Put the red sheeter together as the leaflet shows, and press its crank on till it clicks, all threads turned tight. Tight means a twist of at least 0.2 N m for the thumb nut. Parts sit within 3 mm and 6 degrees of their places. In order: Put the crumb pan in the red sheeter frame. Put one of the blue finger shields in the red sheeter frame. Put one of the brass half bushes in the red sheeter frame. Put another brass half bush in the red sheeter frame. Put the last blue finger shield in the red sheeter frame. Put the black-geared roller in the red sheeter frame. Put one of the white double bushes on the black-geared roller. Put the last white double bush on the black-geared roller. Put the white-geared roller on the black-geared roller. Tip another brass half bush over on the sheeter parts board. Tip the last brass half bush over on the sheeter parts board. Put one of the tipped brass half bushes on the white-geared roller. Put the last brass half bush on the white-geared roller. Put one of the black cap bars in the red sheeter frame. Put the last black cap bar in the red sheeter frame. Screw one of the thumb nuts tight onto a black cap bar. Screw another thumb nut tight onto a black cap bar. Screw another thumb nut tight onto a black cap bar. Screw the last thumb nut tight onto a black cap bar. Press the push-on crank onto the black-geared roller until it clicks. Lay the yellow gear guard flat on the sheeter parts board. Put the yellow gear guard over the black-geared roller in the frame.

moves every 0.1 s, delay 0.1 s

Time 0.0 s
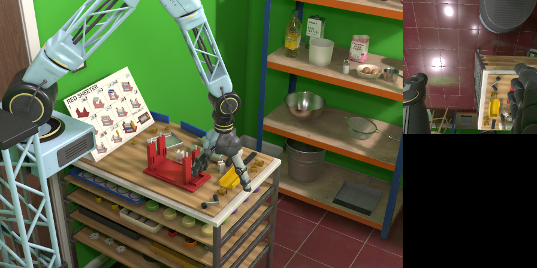C530 R513757621500600500418500557152t500408676i530590678m500590678r470590678e463584606

hold
B504500505
B515500517
B530501534
R501501505 B544502549
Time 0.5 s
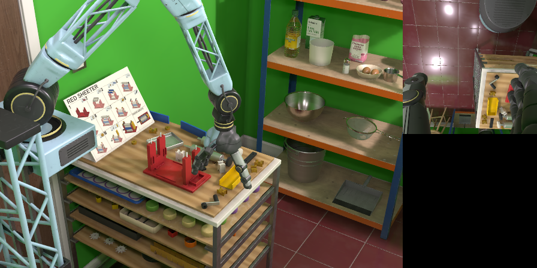C530 R513757627500600501417500555152t500408676i530590678m500590678r470590678e464584609

B555503560
B561503566
R499499501 B561504567
B557503564
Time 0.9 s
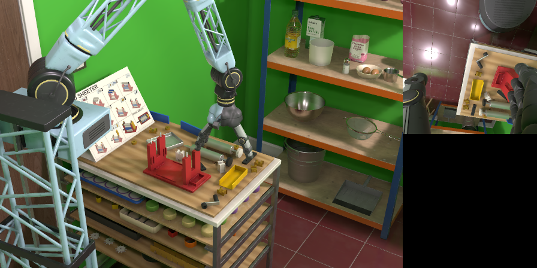C530 R516757672500600500408500540152t500408676i530590678m500590678r470590678e470584642

B549503554
B537502540
R500500497 B522501525
hold
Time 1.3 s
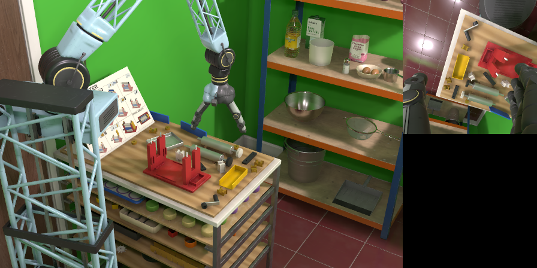C530 R511757708500600500404500527152t500408676i530590678m500590678r470590678e470584675

R501499495
hold
hold
hold
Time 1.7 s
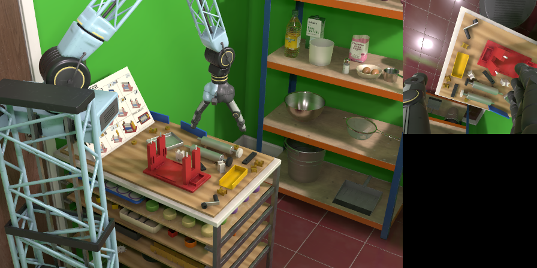C530 R512757708500600500404500526152t500408676i530590678m500590678r470590678e470584678

R500500500
hold
R500499499e497501498
Re495502497
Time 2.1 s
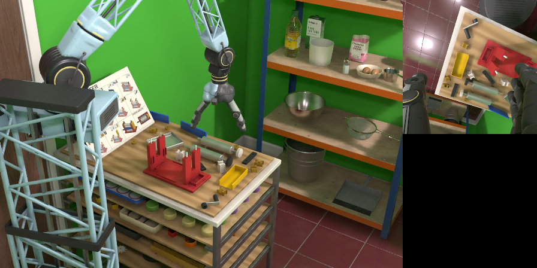C530 R512757708500600500404500526152t500408676i530590678m500590678r470590678e470584678

Re494503496
Re493504496
Re492505495
Re491506494
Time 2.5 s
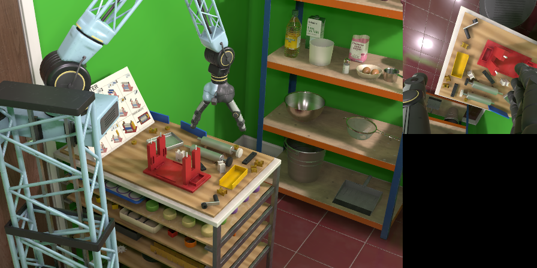C530 R512757708500600500403500526152t500408676i530590678m500590678r470590678e468585676

R500499500e490506493
Re489507493
Re487508492
Re487510492
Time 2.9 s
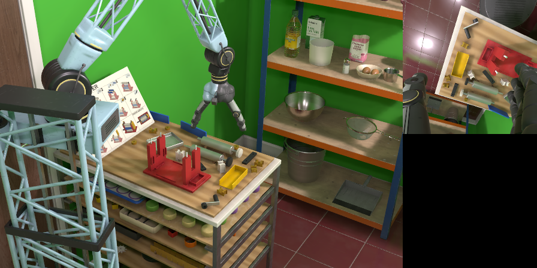C530 R512757709500600500403500526152t500408676i530590678m500590678r470590678e464588674

Re486510492
Re486510492
Re486511492
Re486512492
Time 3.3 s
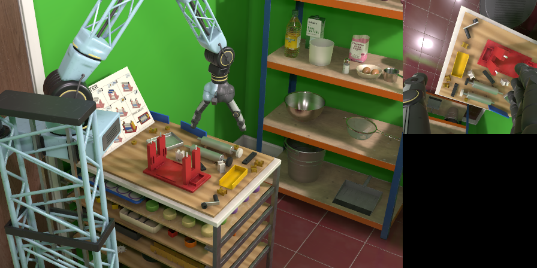C530 R512757708500600500403500526152t500408676i530590678m500590678r470590678e458592671

Re486512492
Re486512493
Re486512493
Re487513493
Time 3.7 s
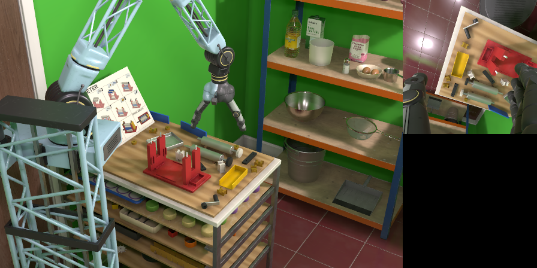C530 R512757708500600500403500526152t500408676i530590678m500590678r470590678e452596667

Re487513493
Re487513494
Re487514494
Re487515494
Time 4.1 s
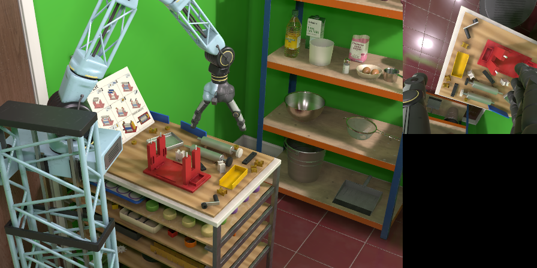C530 R512757708500600500403500526152t500408676i530590678m500590678r470590678e447602665

Re487515494
Re489513495
R499501500e492510496
Re494508498
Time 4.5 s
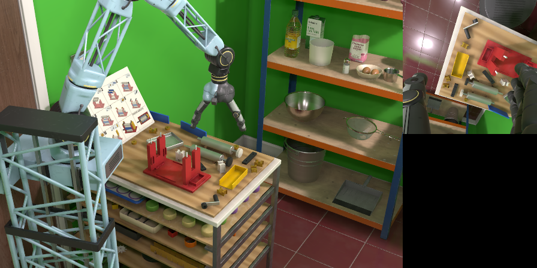C530 R512757708500600500403500526152t500408676i530590678m500590678r470590678e442607662

Re496507498
hold
Re498504499
hold
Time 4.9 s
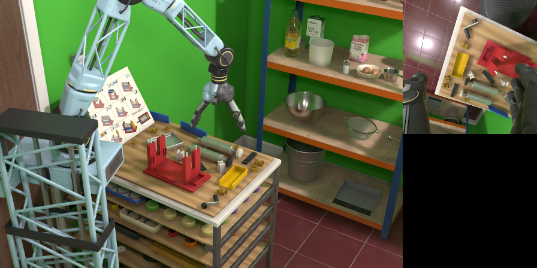C530 R512757708500600500403500526152t500408676i530590678m500590678r470590678e440610661

hold
hold
hold
R492501512500503500500t500501500i500499500m500499500r500499500
R483500525500506500500t500504500i500496500m500496500r500496500
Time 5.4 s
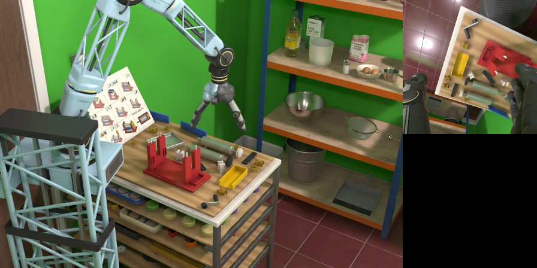C530 R512757708500600500403500526152t500408676i530590678m500590678r470590678e439610661

R473500540500509500500t500508500i500493500m500493500r500493500
R468500547500512500500t500510500i500491500m500491500r500491500
R464500552500513500500t500510499i500490499m500490499r500490499
R463500555500514500500t500504501i500501500m500501500r500501500
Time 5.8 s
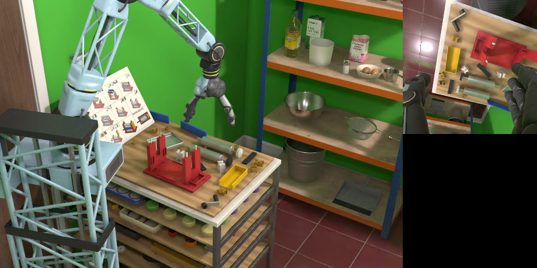C530 R502757722500600500407500538144t500415676i530583679m500583679r470583679e436610666

R461500557500513500500t500509502i500496501m500496501r500496501
R461501556500513500500t500497500i500498500m500498500r500498500
R462503555500513500500t500500499
R464506553501513500500t500500498i500497499m500497499r500497499
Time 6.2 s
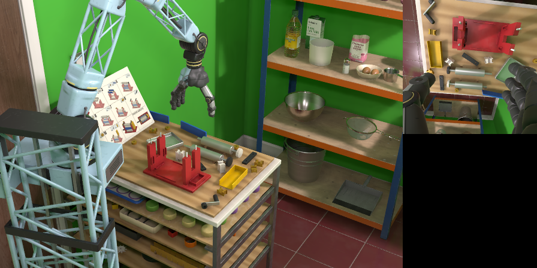C530 R487757744501600499416501554132t500422678i530577679m500577679r470577679e432611677

R467516549501512500500t500503499
R471528543501511500500t500510502i500495501m500495501r500495501
R475543536500509501500t500499500i500500499m500500499r500500499
R479552531500508501500t500501500i500499500m500499500r500499500
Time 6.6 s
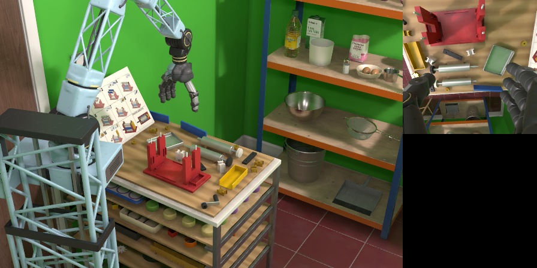C530 R473763764501600500427501568127t500424676i530574678m500574678r470574678e430616690

R481557529501507500500t500498499i500502500m500502500r500502500
R481558528501506499500
R481558528501506499500t500499499i500501500m500501500r500501500
R481558528501507500500
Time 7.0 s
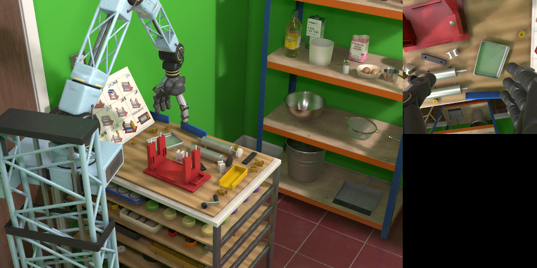C530 R464785776500600499435501576127t500424677i530575678m500575678r470575678e433627708

R482557527501507500500
R483554525501506500500
R485545522501505499500
R489534516501504499500
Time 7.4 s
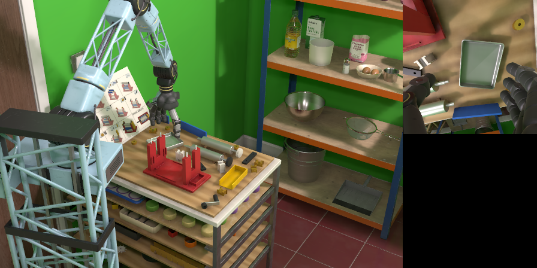C530 R456808787500600499442501582128t500423676i530574678m500574678r470574678e434643726

R495519509
hold
hold
hold
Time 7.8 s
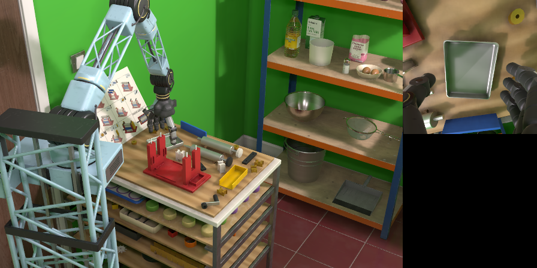C530 R453817792501600499445501584128t500423676i530574678m500574678r470574678e432650733

R499500500
hold
R500501500
R501506500
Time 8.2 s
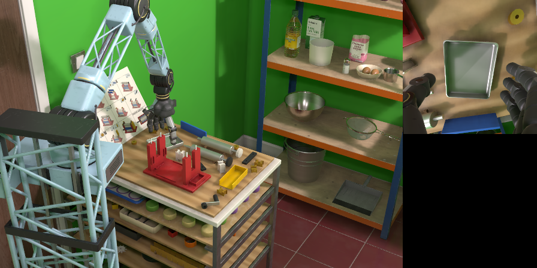C530 R453817792501600500445501584128t500423676i530574678m500574678r470574678e432650733

R502513500
R501517499
R500517499
R500513500
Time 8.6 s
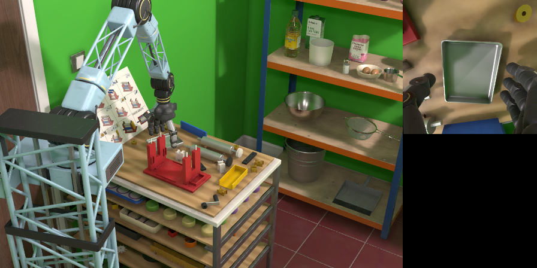C530 R453822791501600499445501584128t500423676i530574678m500574678r470574678e433653735

R500511500
hold
R500502500
hold
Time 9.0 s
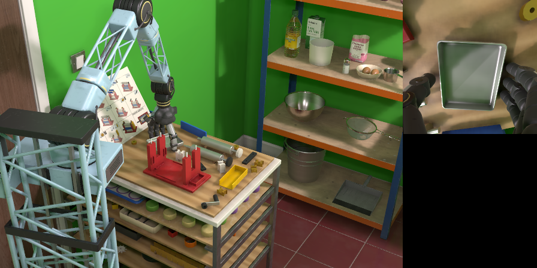C530 R454826791501600500445501584128t500423676i530574678m500574678r470574678e434656737

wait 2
Rt500504500i500497500m500497500r500497500
Rt500508500i500493500m500493500r500493500
Rt500511500i500490500m500490500r500490500
Rt500510500i500489500m500489500r500489500
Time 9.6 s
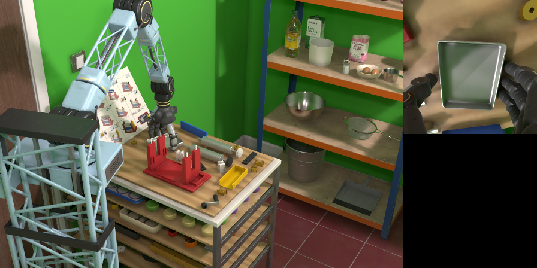C530 R454826791501600500445501584119t500428676i530570678m500570678r470570678e434656737

Rt500507500i500495500m500495500r500495500
Rt500503500i500495500m500495500r500495500
Rt500498501i500498500m500498500r500498500
Rt500506502i500494501m500494501r500494501
Rt500516502i500491501m500491501r500491501
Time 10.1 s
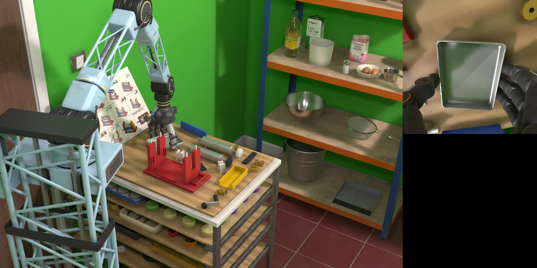C530 R454826791501600500445501584108t500432676i530563678m500563678r470563678e434656737

Rt500519501
Rt500522500i500488500m500488500r500488500
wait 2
Ri500488500
hold
R500499500t500520500
R500494500
R500485500
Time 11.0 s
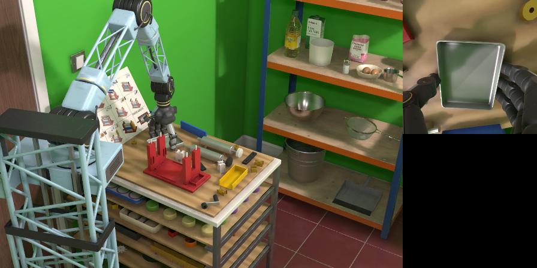C530 R454826791501600500445501584104t500433677i530561678m500561678r470561678e434656737

R500472500t500519500i500489500m500489500r500489500
R500461500t500518500e491473483
R500450500e489467477
R499442500t500518500m500490500r500490500e488464473
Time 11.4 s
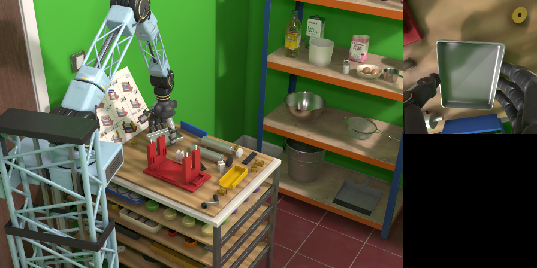C530 R454816792501600500445500584105t500433677i530561678m500561678r470561678e432649732

R500437499t500517500i500490500e488463469
R500435499500501501500e487464468
R501438497500502501500e487467468
R502442492499505500500t500516500i500491500m500491500r500491500e487470469
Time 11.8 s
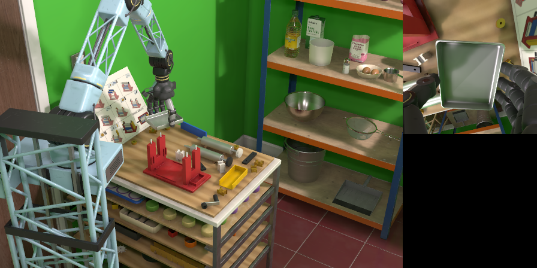C530 R453792791501600500445500584105t500433676i530561678m500561678r470561678e427634720

R505455480499511500500e488473470
R507468467499518500500
R510483452500526501500t500515501i500492500m500492500r500492500
R512493443500532501500
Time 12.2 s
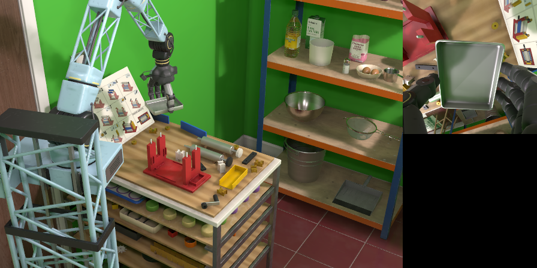C530 R455773784501600500458500591105t500433676i530561678m500561678r470561678e422623708

R514499437499535500500t500514501
R514500436499535500500
R513499436499535500500r500493500
R513500437499535501500
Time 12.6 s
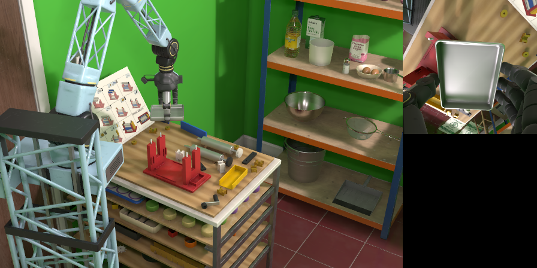C530 R461771760500600500503500600105t500432676i530561678m500561678r470561678e419615696

R512506443499532500500
R510516452499527500500
R507530466499519500500
R505543478499512500500
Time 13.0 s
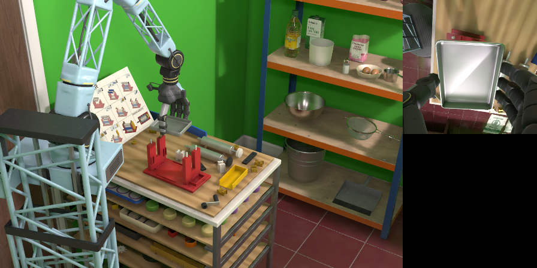C530 R466774737500600501547500588105t500432676i530561678m500561678r470561678e418611688

R502553490
R501555497
R500548500
R500537500
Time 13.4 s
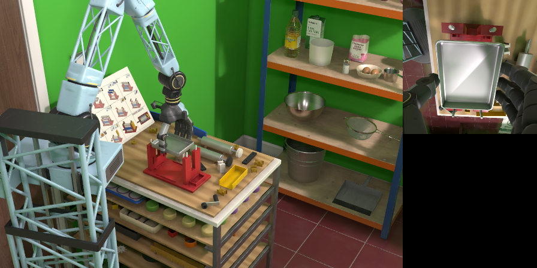C530 R467793731500600500556501583105t500432676i530561678m500561678r470561678e429620699

R499520500
R499507500
R499500501
hold
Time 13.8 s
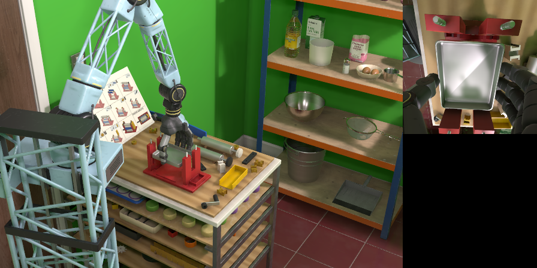C530 R467804731500600500556501583105t500432676i530561678m500561678r470561678e436626705

hold
R500508500
R500517500500501499500
R500523500
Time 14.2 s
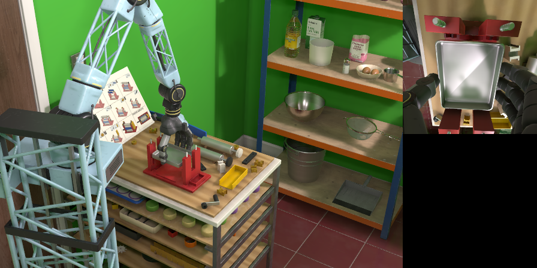C530 R467805731500600500556500583105t500432676i530561678m500561678r470561678e436627706

R500523501
R499522501501500499500
R499522501
R500517501
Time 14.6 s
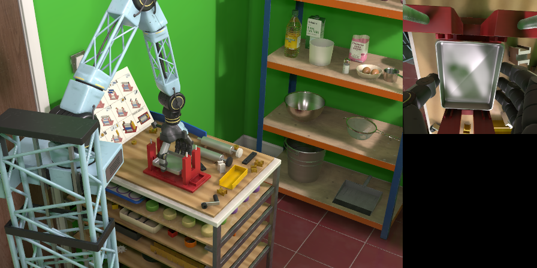C530 R467814732501600500556500583105t500432676i530561678m500561678r470561678e442634711

R500512501
R500509500
R500508500
R500505500
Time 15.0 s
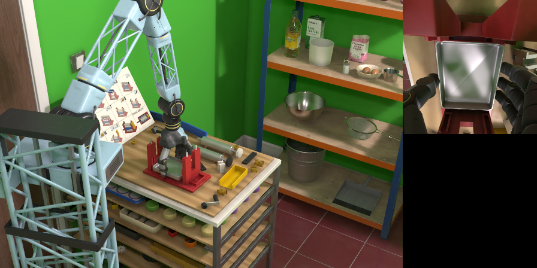C530 R467820732501600500556499583105t500432676i530561678m500561678r470561678e445638714

hold
hold
Rt500513501i500493500m500493500
hold
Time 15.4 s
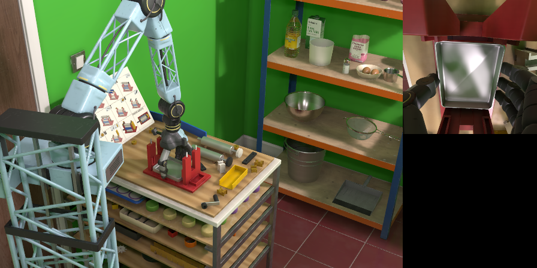C530 R467821732501600500556499583105t500432676i530561678m500561678r470561678e447639714

Rt500507500i500497500m500497500r500497500
Rt500501500i500500501m500499500r500500501
Rt500499500i500501500m500501500r500501500
hold
Rt500499500i500501500m500501500r500501500
Rt500499500i500501500m500501500r500501500
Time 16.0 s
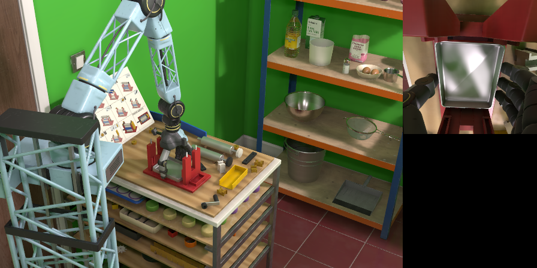C530 R467821732501600500556499583108t500430676i530562678m500562678r470562678e447639715

Rt500495500i500505500m500505500r500505500
Rt500493500i500508500m500509500r500508500
Rt500494500i500509500m500509500r500509500
Rt500498500
hold
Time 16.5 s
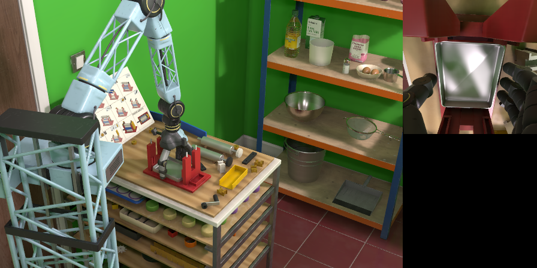C530 R467821732501600500556499583122t500425676i530570678m500570678r470569679e446639715

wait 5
Rt500505500i500497500m500497500r500498500
Rt500509500i500494500m500494500r500495500
Rt500511500i500491500m500491500r500491500
Rt500509500i500490500m500490500r500490500
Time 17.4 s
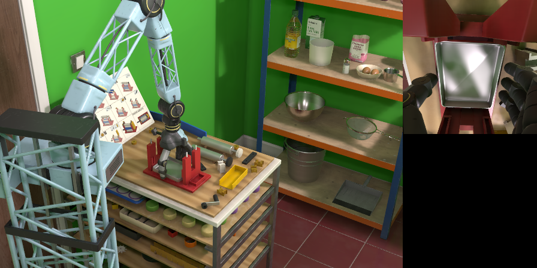C530 R467821732501600500556499583117t500429676i530570678m500570678r470570679e446639715

Rt500498501i500501500m500501500r500502500
Rt500504501i500500501m500500501r500502500
R500500500t500513502i500497501m500497501r500497501
Rt500522500i500489500m500489500r500489500
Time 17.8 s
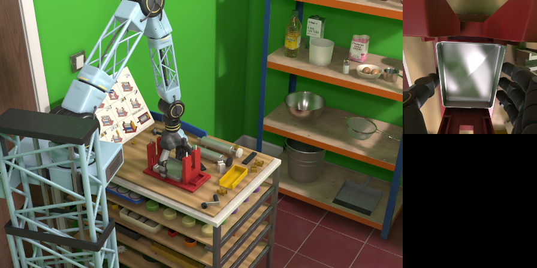C530 R467821732501600500556499583110t500432677i530565678m500565679r470567679e446639715

hold
Rt500519499i500489500m500488500r500490500
Rt500520499i500489500
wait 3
R502500499
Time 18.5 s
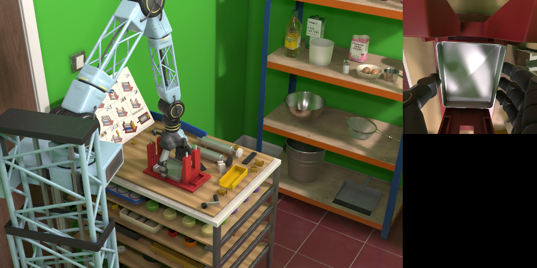C530 R467821732501600500556499583105t500435676i530563678m500563678r470563679e446639715

R503499498
R503500499499500499500
R501501500498500498500
R499502501497501497500
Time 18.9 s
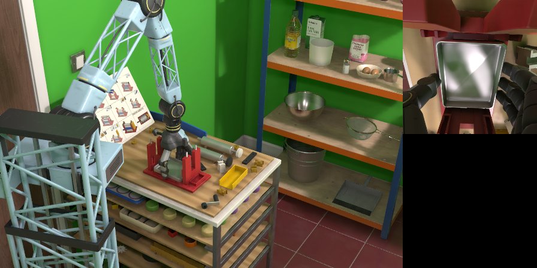C530 R468822731502600499556500583105t500435676i530563678m500563678r470563679e446639715

R498502501498501497500
hold
R500500499499500499500
hold
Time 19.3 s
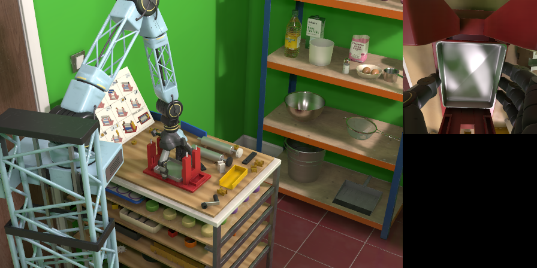C530 R467822731505600497557499582104t500435676i530563678m500563678r470563679e441640719

R499500500
hold
R499500500
R500500500
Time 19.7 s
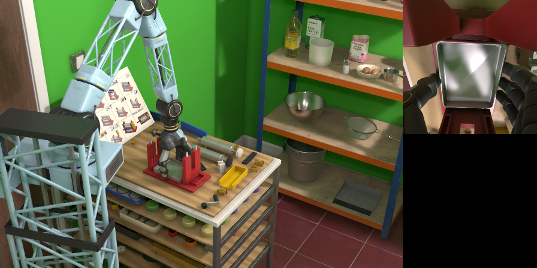C530 R467822731505600497557500582104t500435676i530563678m500563678r470563679e440640720

R499501500
hold
hold
hold
Rt500510500i500495500m500495500r500496500
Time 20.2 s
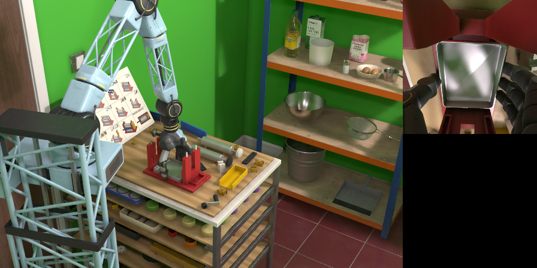C530 R467822731505600497557500582105t500435676i530563678m500563678r470563679e440640720

Rt500501500i500500501m500500501r500500501
Rt500499500i500501500m500501500r500501500
hold
Rt500499500i500501500m500501500r500501500
Rt500499500
R500500499t500495500i500505500m500505500r500505500
Rt500490500i500509500m500508500r500508500
Rt500492500m500506500
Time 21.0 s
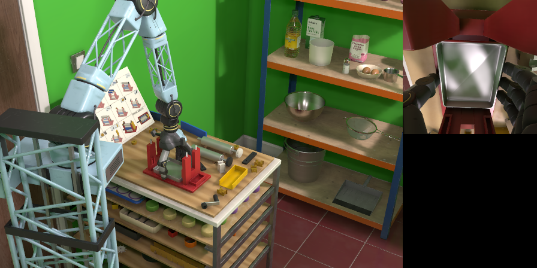C530 R467822731505600497557500582111t500432676i530566678m500566679r470566679e440640720

Rt500496500i500504500r500503500
Rm500501499r500501499
Ri500499499
Ri500499500
hold
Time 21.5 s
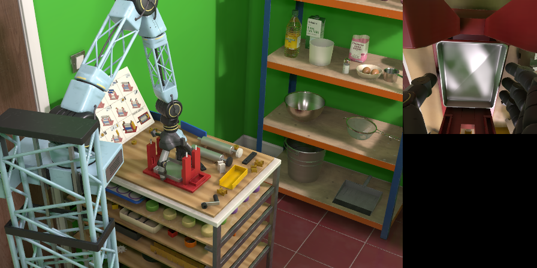C530 R467822731505600496557500582124t500425676i530573678m500572678r470573678e440640720

hold
hold
hold
R501499501
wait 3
R500492500t500503500i500497500m500496500r500496500
R500483500t500507500i500493500m500492500r500493500
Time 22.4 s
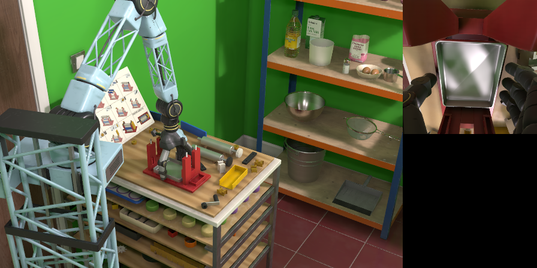C530 R467822731505600496557500582124t500425676i530572678m500572678r470573678e440640720

R500474505t500510500i500490500m500489500r500490500
R501470511t500510500i500489500m500489500r500489500
R505470524501501500500t500508500i500489500m500489500r500489500
R508472536501502500500t500506500i500489500m500489500r500488500
